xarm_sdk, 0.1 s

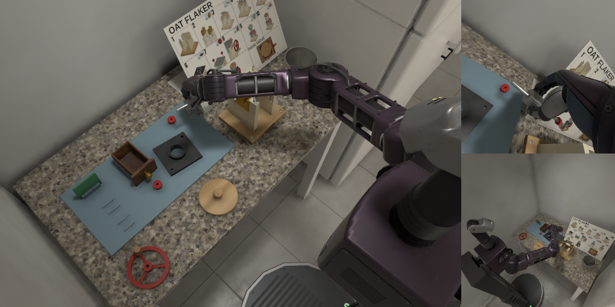R 664 -118 131, 10 -3 -99, 98 -19 11, 24, tips 13 21 104, 21 57 105, 6 58 105, -9 36 47, -18 35 43. Base. Camera 117 297 1001, 34 -36 -87, -72 -69 0
arm.set_servo_cartesian([663.7, -118.1, 131.1, 173.9, 0.5, 79.0])
arm.set_gripper_position(250)
arm.move_thumb(12.6, 20.9, 104.4)
arm.move_index(21.1, 56.9, 105.0)
arm.move_middle(6.2, 57.5, 105.0)
arm.move_ring(-8.8, 35.8, 47.0)
arm.move_little(-18.2, 34.8, 42.7)
base.move(0.0, 0.0, 0.0)

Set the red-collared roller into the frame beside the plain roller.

arm.set_servo_cartesian([661.0, -121.7, 154.2, 172.5, 0.9, 80.0])
arm.set_gripper_position(92)
arm.move_thumb(14.9, 47.0, 94.5)
arm.move_index(18.1, 43.5, 100.6)
arm.move_middle(5.1, 44.8, 99.6)
arm.move_ring(-8.6, 35.6, 47.2)
arm.move_little(-17.8, 34.8, 42.7)
